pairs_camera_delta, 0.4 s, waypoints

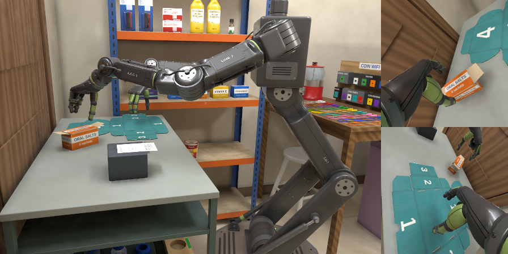R -235 -84 1441, -1 97 26, -49 22 -85, 88, tips 15 -5 124, 23 98 126, 6 98 125, -10 40 66, -22 39 60. L -400 -51 1121, -27 95 17, 82 32 -48, 79, tips 15 0 124, 24 -94 126, 6 -94 125, -10 -40 66, -21 -39 59. Base. Camera 372, 2 -97 -26

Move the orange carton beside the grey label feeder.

R: position x=-6 y=+58 z=+16 rotation rx=+0.0 ry=+1.0 rz=+0.2 grip=+1 thumb thumb_x=+0 thumb_y=+0 thumb_z=+0 index index_x=+0 index_y=+0 index_z=+0 middle middle_x=+0 middle_y=+0 middle_z=+0 ring ring_x=+0 ring_y=+0 ring_z=+1 little little_x=+0 little_y=+0 little_z=+0 | L: position x=-5 y=+64 z=+22 rotation rx=+0.1 ry=+0.0 rz=+0.0 grip=+1 thumb thumb_x=+0 thumb_y=+0 thumb_z=+0 index index_x=+0 index_y=-1 index_z=+0 middle middle_x=+0 middle_y=+0 middle_z=+0 ring ring_x=+0 ring_y=+0 ring_z=+0 little little_x=+0 little_y=+0 little_z=+0 | base forward=+0 left=+0 turn_left=+0.0
